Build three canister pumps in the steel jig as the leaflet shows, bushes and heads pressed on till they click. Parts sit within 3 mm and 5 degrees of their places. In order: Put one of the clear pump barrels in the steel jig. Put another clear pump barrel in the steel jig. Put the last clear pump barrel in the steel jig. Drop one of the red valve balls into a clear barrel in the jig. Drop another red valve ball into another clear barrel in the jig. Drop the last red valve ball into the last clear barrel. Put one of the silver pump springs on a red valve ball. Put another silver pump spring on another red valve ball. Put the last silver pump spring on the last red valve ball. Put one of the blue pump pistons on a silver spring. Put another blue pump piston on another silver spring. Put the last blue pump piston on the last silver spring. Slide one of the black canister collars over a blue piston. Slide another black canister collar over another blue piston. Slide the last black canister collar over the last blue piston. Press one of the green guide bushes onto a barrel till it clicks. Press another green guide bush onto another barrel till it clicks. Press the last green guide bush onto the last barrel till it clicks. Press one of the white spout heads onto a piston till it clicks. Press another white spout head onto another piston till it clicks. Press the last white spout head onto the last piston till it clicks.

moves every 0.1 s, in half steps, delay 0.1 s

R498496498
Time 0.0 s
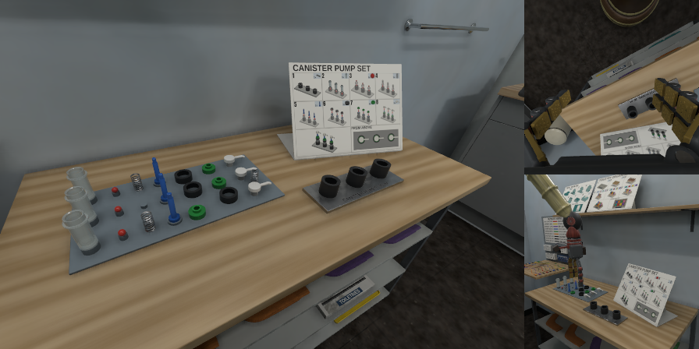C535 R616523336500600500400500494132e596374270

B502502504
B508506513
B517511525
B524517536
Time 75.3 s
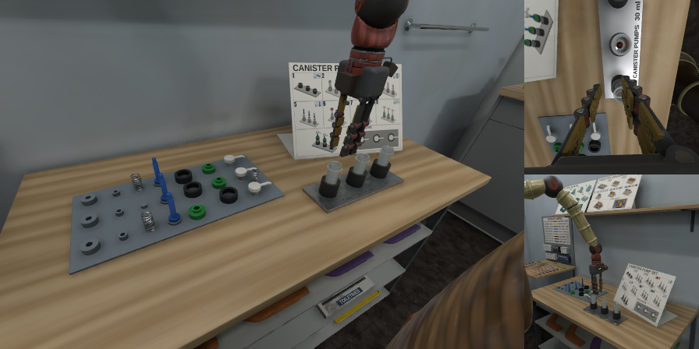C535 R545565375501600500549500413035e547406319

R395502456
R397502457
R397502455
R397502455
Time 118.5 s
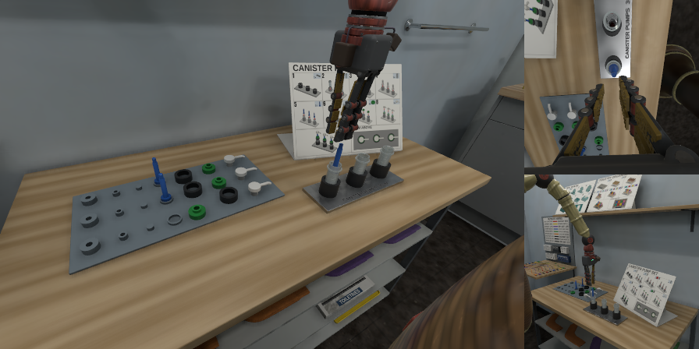C535 R535552368500600500549500413026e544395310

R393518484
R393516484
R393516484
R393518484
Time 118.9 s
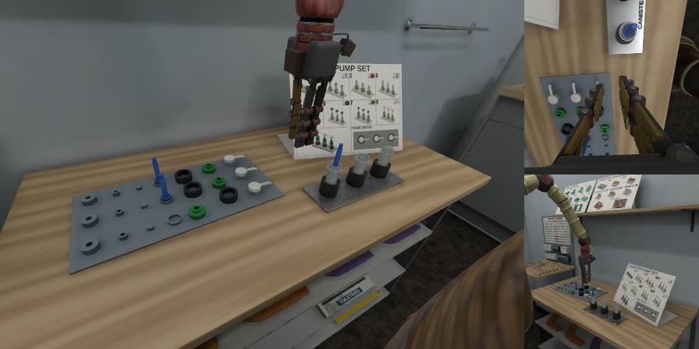C535 R516556365501600500549500413026e531399310

R395518485
R395518487
R395518487
R395518485
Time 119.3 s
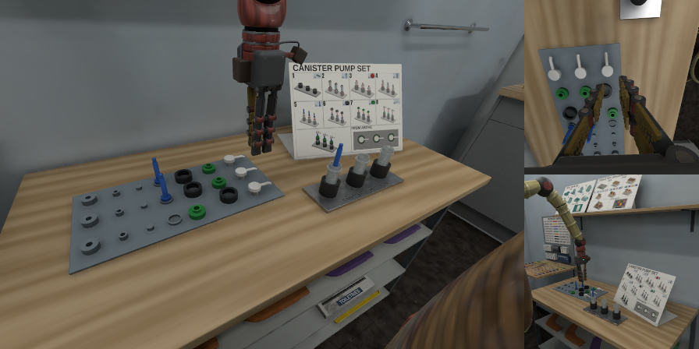C535 R493560362501600500549500413026e517404309

R395516485
R397516486
R397516486
R397518486
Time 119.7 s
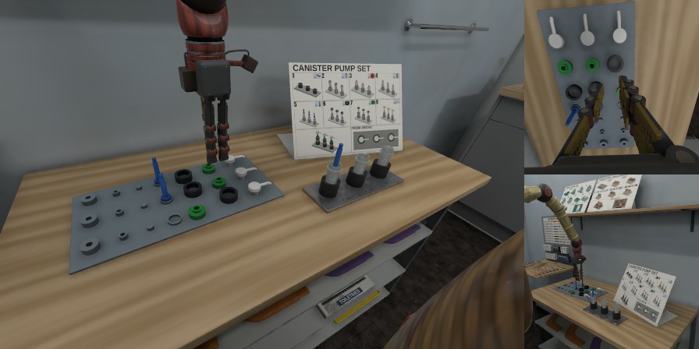C535 R470565359501600500549500413026e504411307

R401516487
R409514489
R435508489
R459504493
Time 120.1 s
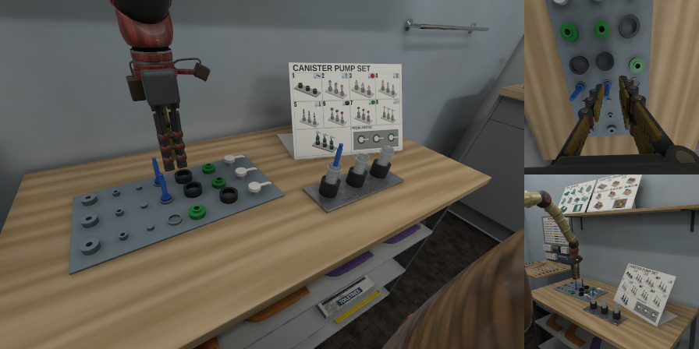C535 R449569356501600500549499413026e493418305

R484498497
hold
hold
hold
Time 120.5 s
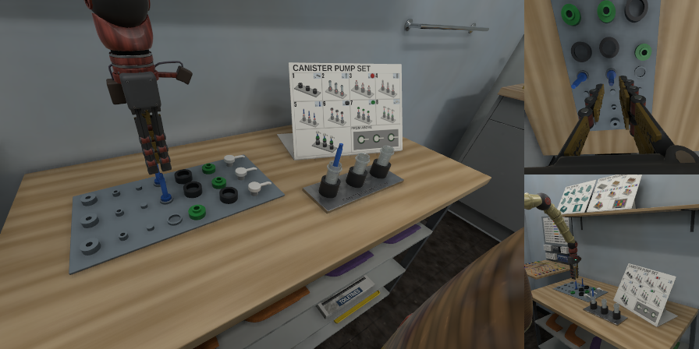C535 R446569356500600500549500413026e492419305

hold
hold
R503510499
R503524499
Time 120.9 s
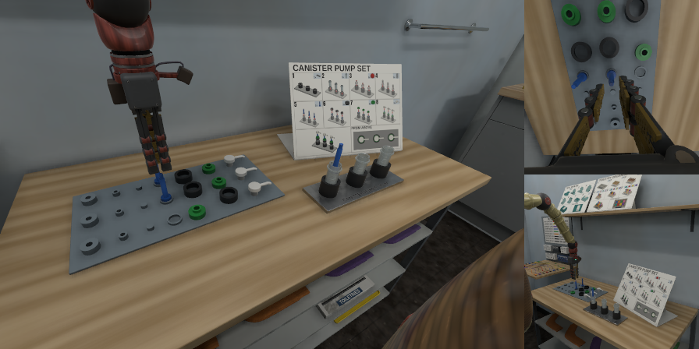C535 R446570356500600500549500413026e492419305

R503538497
R502542501
R503540499
R503528499
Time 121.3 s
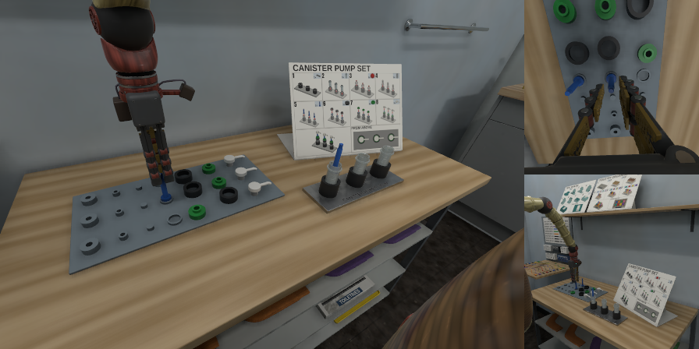C535 R446579356501600500549500413026e490427308

R503512499
R503502497
hold
R503496497500500500482
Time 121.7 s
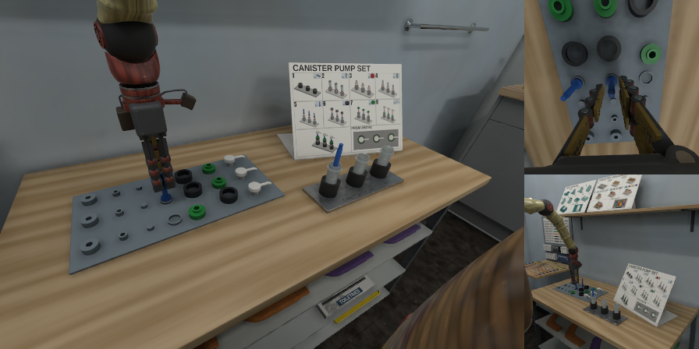C535 R446582356500600500549500413026e490428308

hold
hold
hold
hold
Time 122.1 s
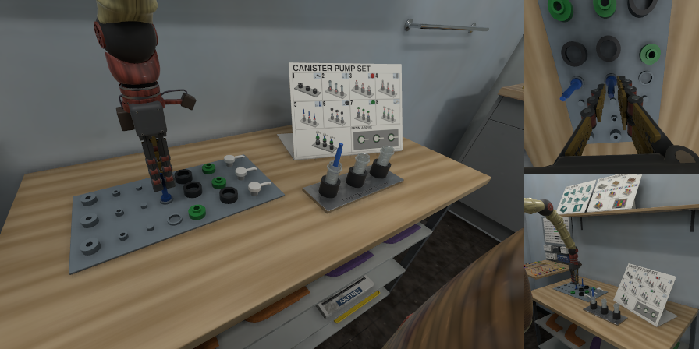C535 R446582356500600500549500413013e490428308

hold
R503494499
R503482499
R504466500
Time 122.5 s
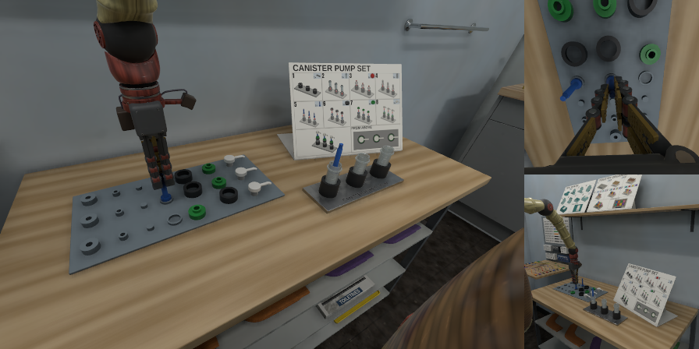C535 R446580356500600500549500413009e490427308

R523450503
R547444507
R579454513
R601468518
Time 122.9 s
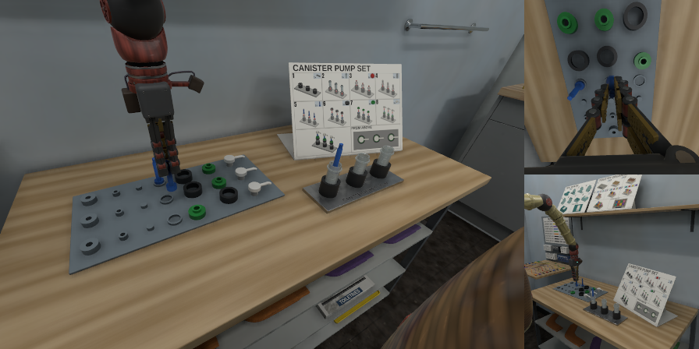C535 R458570358500600500549500413009e497418307

R613478521
R613478521500500500500
R613476521
R614476519
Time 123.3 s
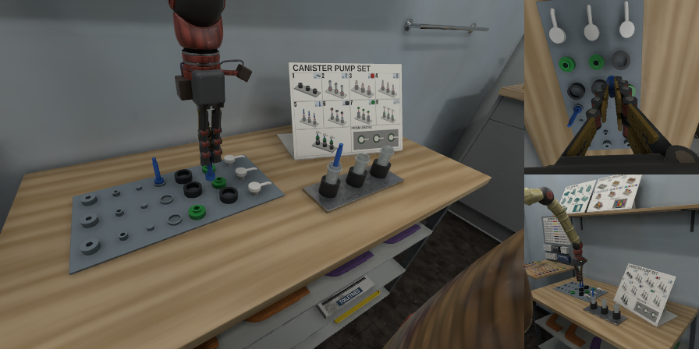C535 R481566363499600500549501413009e510411311

R613476521
R613476521
R613476521
R615476522
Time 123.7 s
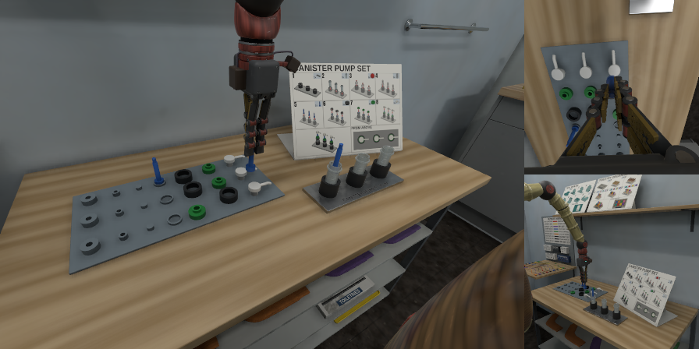C535 R505562368499600500549501413009e525405313

R615476522
R613476521
R613476521
R613476521
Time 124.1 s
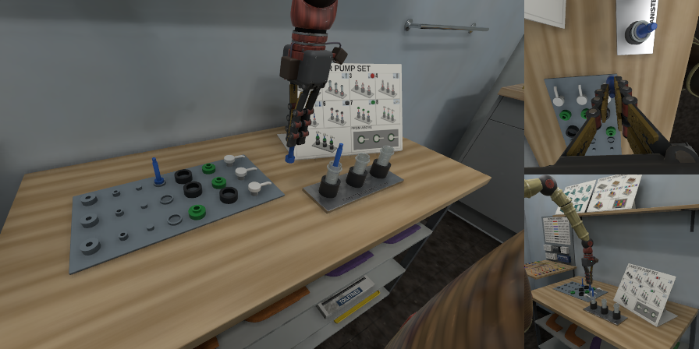C535 R528557373499600500549501413009e539401314

R615476522
R615476522
R613476521
R610476522
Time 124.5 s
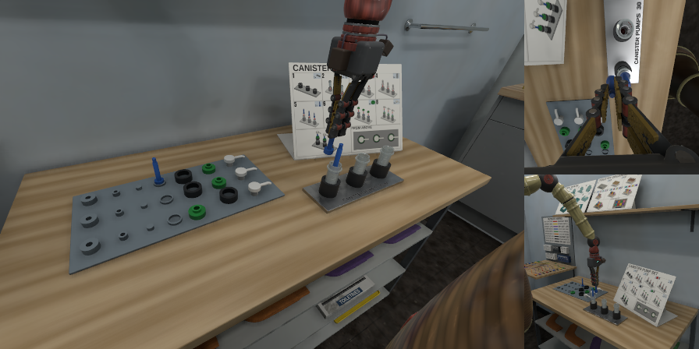C535 R549554377499600500549501413009e553399315

R604480521
R593486517
R561500509
R529514504
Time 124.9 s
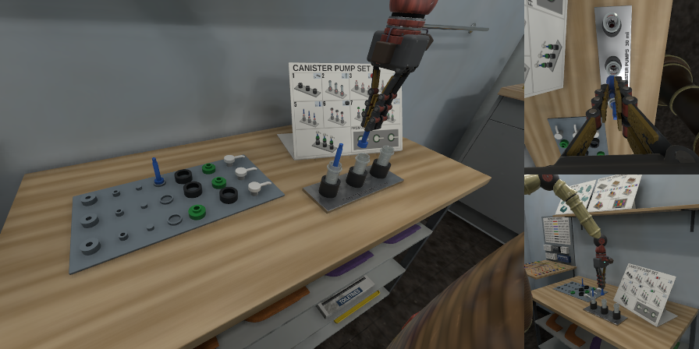C535 R568551382499600500549501413009e563399316

R506514501
hold
hold
hold
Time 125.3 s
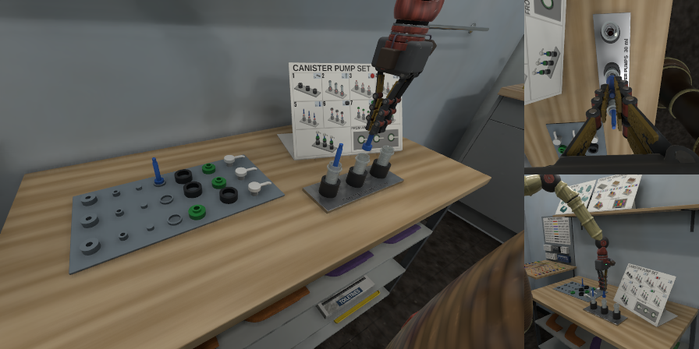C535 R569554382500600500549500413009e563401317

R500496496
hold
R497498497
hold
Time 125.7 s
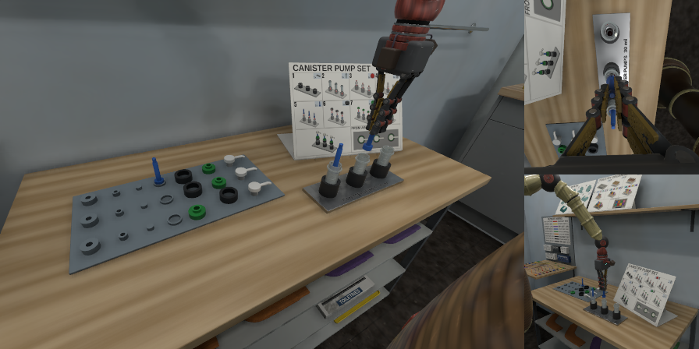C535 R569554382500600500549500413009e563401317

hold
hold
R497508497
R499522497
R499530497
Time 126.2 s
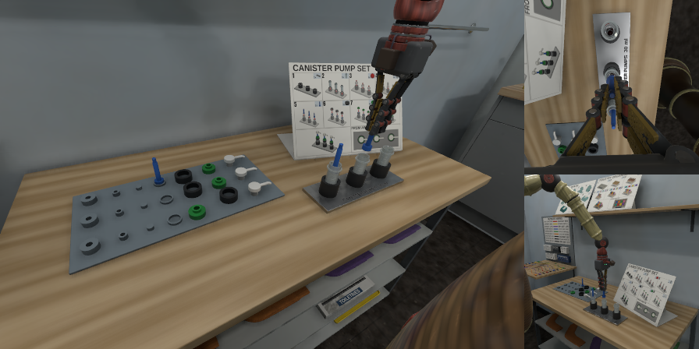C535 R569555382500600500549500413009e563403318

R499530497
R499528497
R499524497500500500516
R499512497
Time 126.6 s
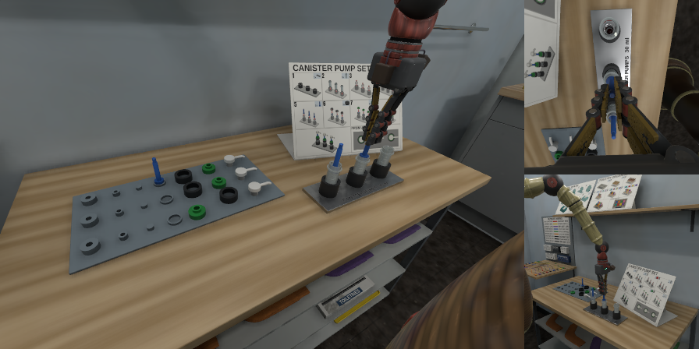C535 R569562382500600500549500413009e564407321

hold
hold
hold
hold
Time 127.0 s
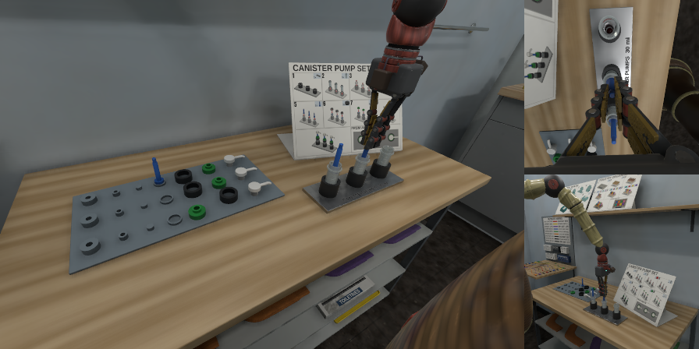C535 R569564382500600500549500413019e564408321

hold
hold
hold
hold
R499482497
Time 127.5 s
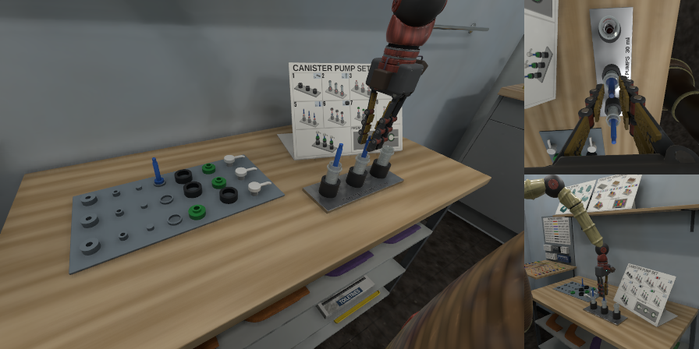C535 R569564382500600500549500413025e564408321

R497464497
R493440497
R484434493
R457450494
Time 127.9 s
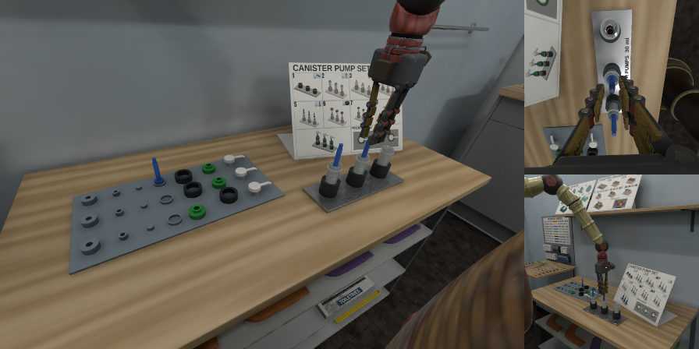C535 R567554382500600500549501413026e562401316

R425480491
R401504492
R389512493
R386514492
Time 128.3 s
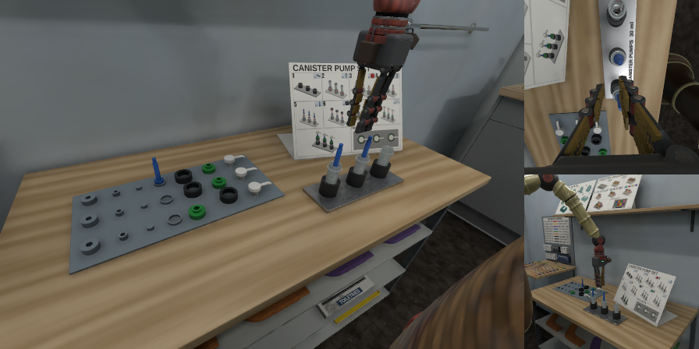C535 R549553380500600500549500413026e552400316

R387512490
R387512488
R389514489
R388514491
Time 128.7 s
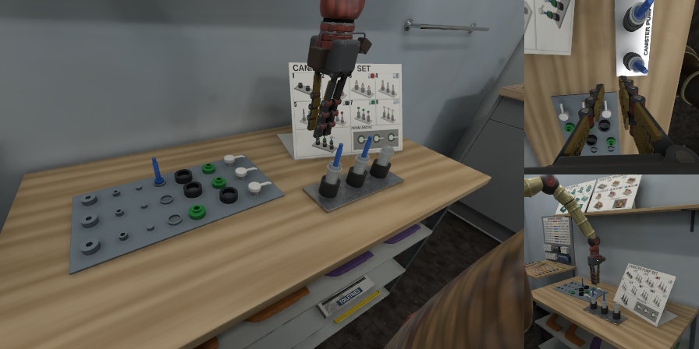C535 R528556379501600500549500413026e538402316

R388514492
R388514492
R388512491
R388512491
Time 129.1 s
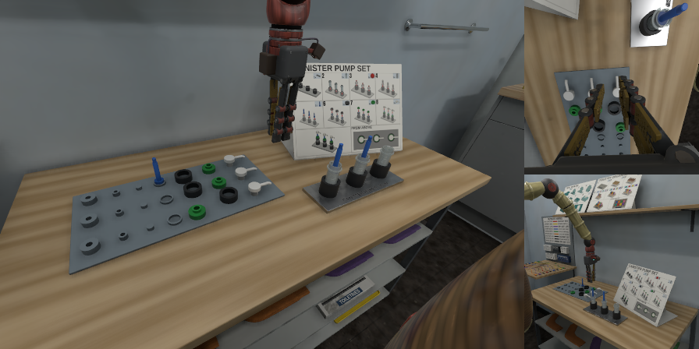C535 R504560377501600500549499413026e524407316

R388512491
R390514491
R389512493
R390512491
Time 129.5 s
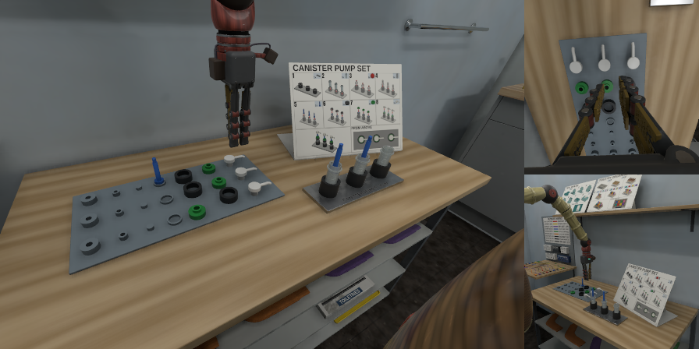C535 R477563375501600500549499413026e511413315

R389512493
R390514491
R392512492
R397512492
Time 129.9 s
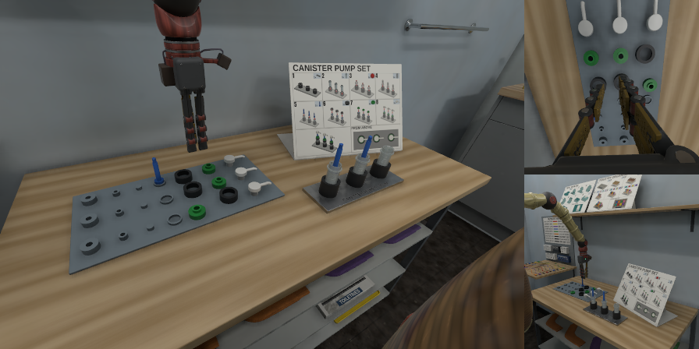C535 R456566373501600500549499413026e498422313

R403510492
R428506495
R456502496
R484498497
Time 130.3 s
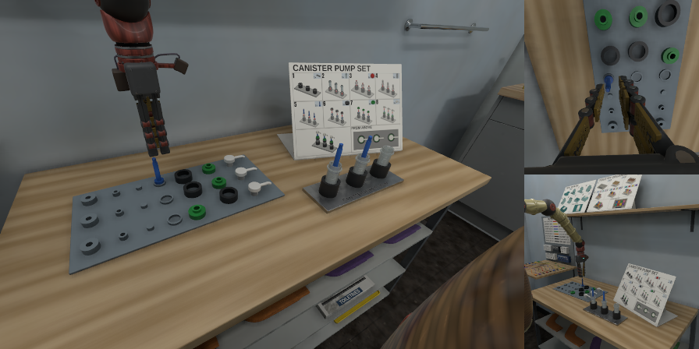C535 R437570372501600500549499413026e489430312

hold
hold
hold
R501498498
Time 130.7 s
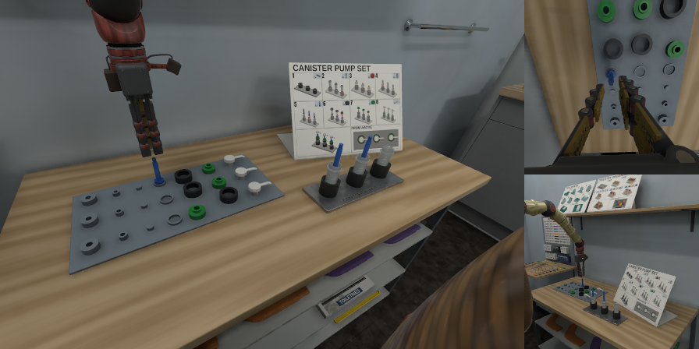C535 R436569372500600500549500413026e489430312

hold
R503502499
R503514499
R503530499
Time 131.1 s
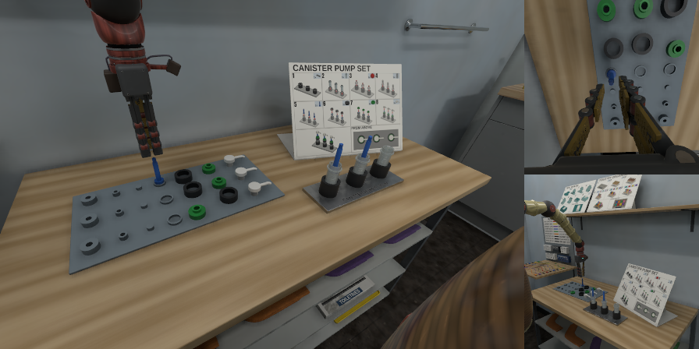C535 R436571372500600500549500413026e489431312

R503544499
R503542499
R503536497
R503520499502500501500
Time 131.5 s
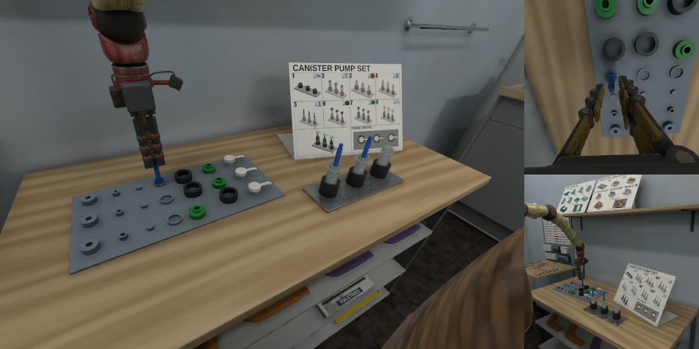C535 R436579372500600500549499413026e487438313

hold
R503496499
hold
R503496499500500500483
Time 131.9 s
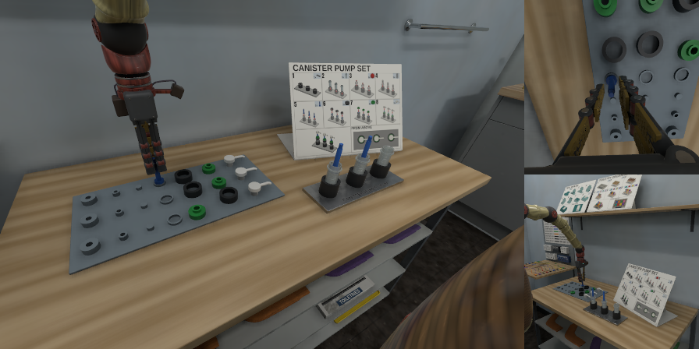C535 R436582372500600500549500413026e487439314

hold
hold
hold
hold
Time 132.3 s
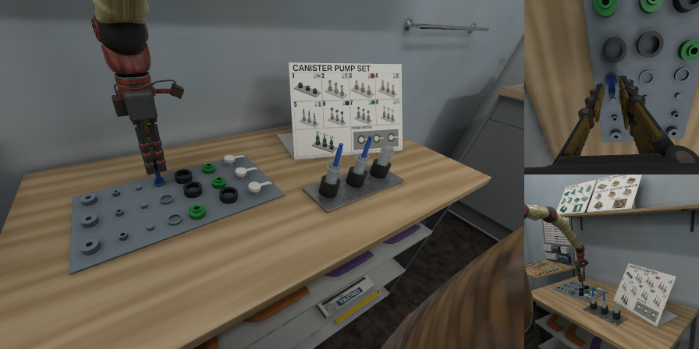C535 R436582372500600500549500413020e487439314

hold
hold
hold
R503488499
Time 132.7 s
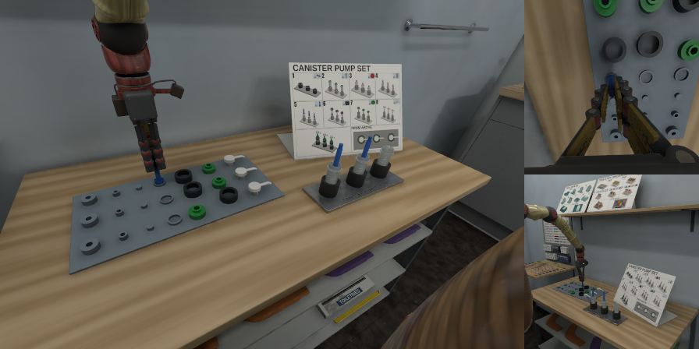C535 R436582372500600500549500413010e487439314

R503476499
R513460499
R530448500
R559448506
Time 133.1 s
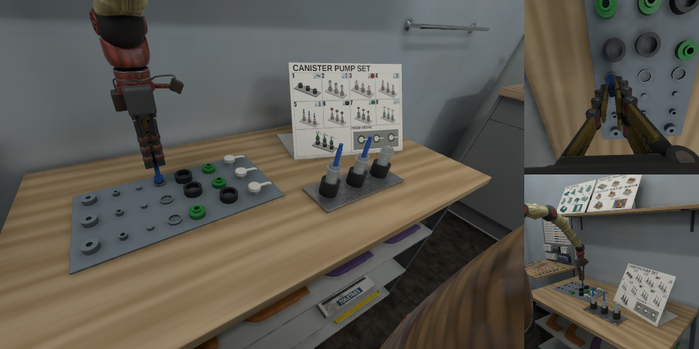C535 R439575372500600500549500413010e489433313

R587462510
R606478511
R612482514
R612482514
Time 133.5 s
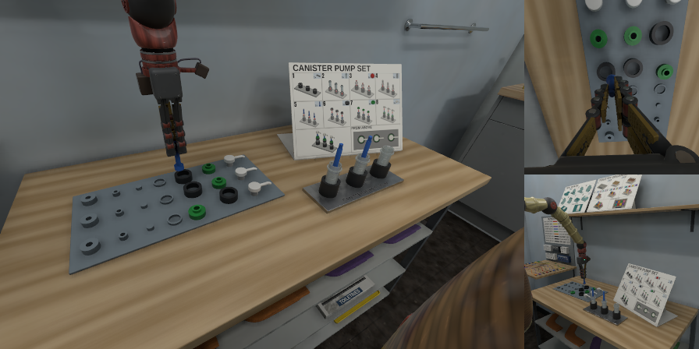C535 R456570375500600500549500413010e501423315

R610480513
R611480511
R610480513
R613482512
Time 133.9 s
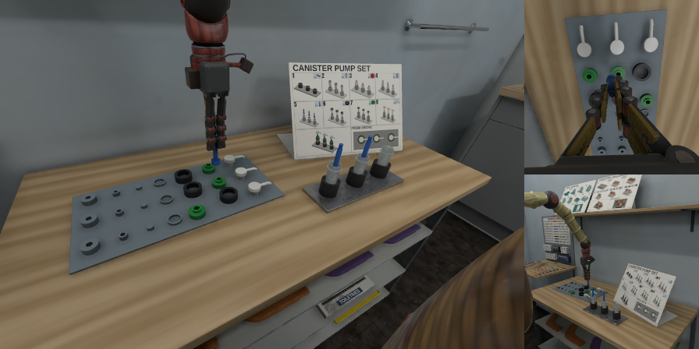C535 R479566378499600500549501413010e513416317

R612480514
R612480514
R613480512
R611482511
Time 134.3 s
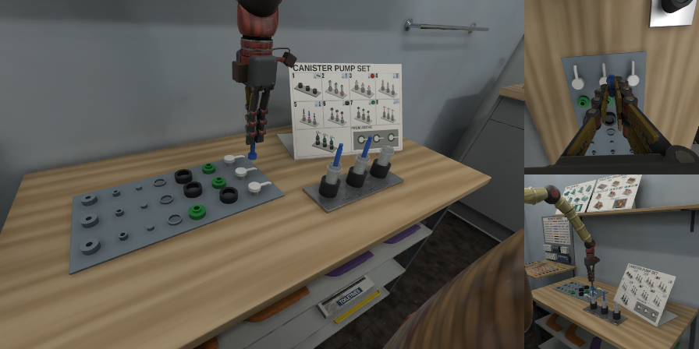C535 R505563382499600500549500413010e527410319

R610480513
R612480514
R612480514
R613482512
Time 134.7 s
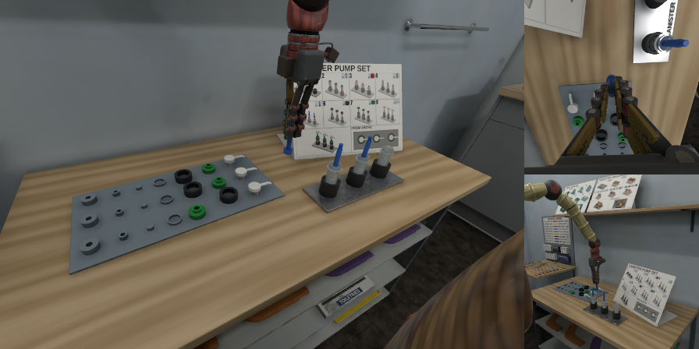C535 R528559385499600500549500413010e540407320

R610482513
R610480513
R610478513
R610478513
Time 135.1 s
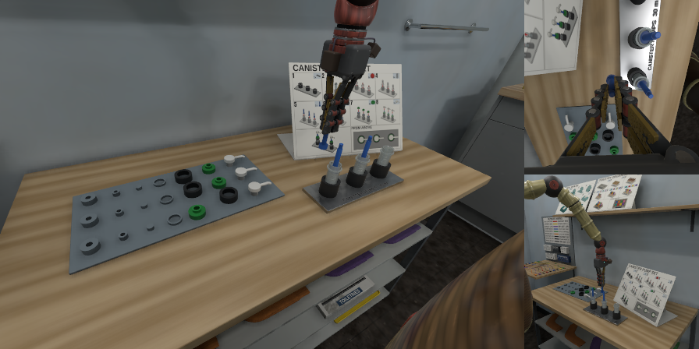C535 R548556388499600500549500413010e554405321

R610480513
R608482512
R608482512
R604482511
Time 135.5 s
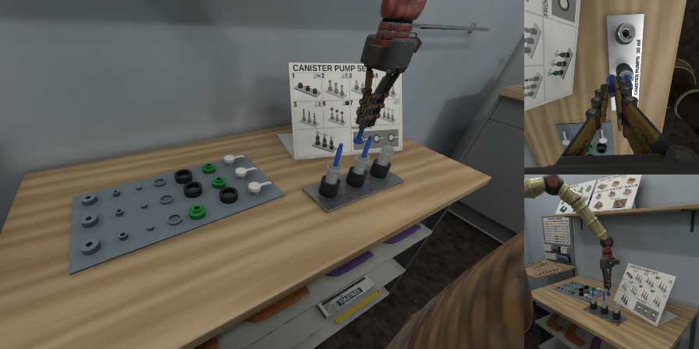C535 R571553391499600500549500413010e566405321

R596484509
R572496505
R540510504
R513516499
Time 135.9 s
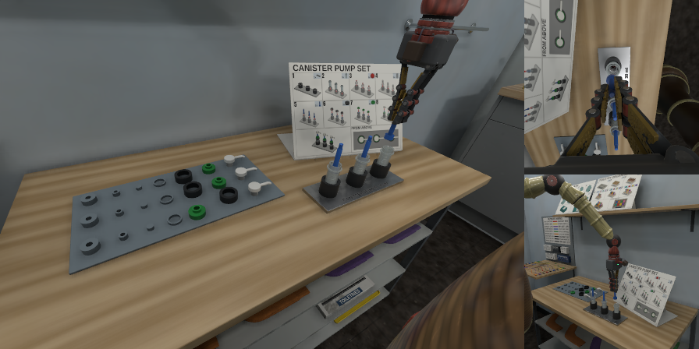C535 R590552394499600500549500413010e575407321

R501508498
hold
hold
hold
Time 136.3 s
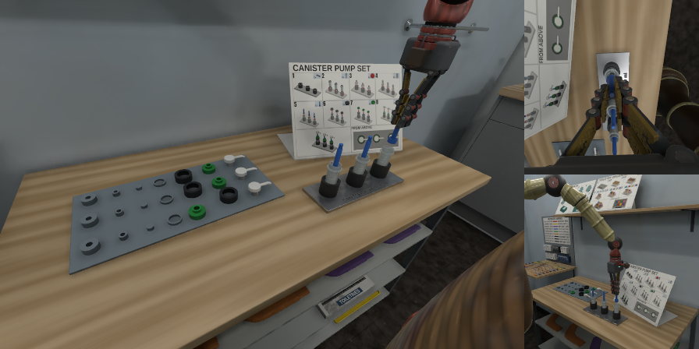C535 R590554394500600500549500413010e575408322

R497510497
R496524498
R495532496
R497528497
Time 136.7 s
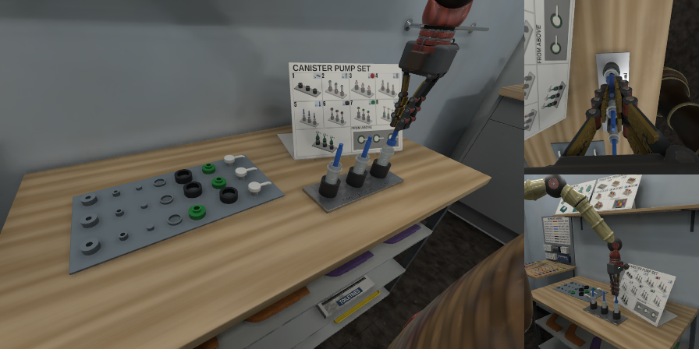C535 R590557394500600500549500413010e575411324

R497526497
R499524497500500500516
R498514495
R499502497
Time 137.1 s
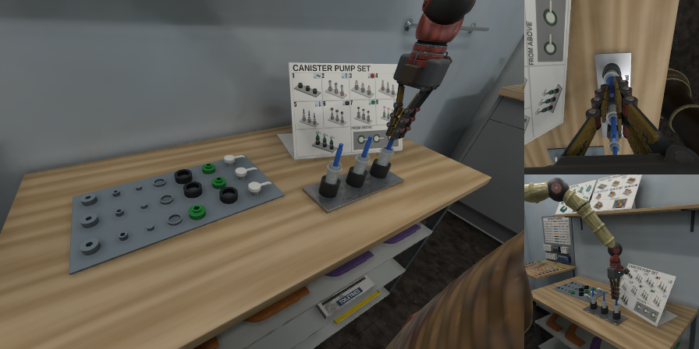C535 R590564394500600499549500413010e575415325

hold
hold
hold
hold
